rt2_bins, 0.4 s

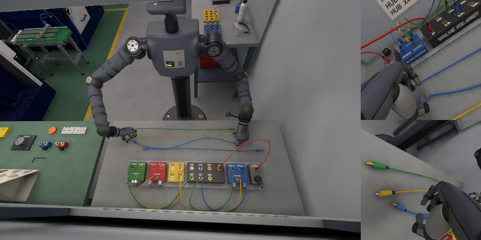R 485 -304 65, 32 23 -92, -77 63 -11, 9, tips 18 30 106, 17 65 108, 7 43 74, -10 41 66, -22 39 60. L 485 376 60, 0 -11 -99, -100 2 0, 9, tips 17 -30 106, 18 -64 108, 7 -44 74, -10 -40 66, -21 -39 60. Base. Camera 891 113 1053, -49 -8 -87, -4 100 -8

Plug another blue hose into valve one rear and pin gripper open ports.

0 129 127 130 138 129 71 230 128 128 128 128 128 128 128 128 128 128 128 128 128 128 128 127 132 127 148 131 131 230 128 128 128 128 128 128 128 128 128 128 128 128 128 128 128 128 128 128
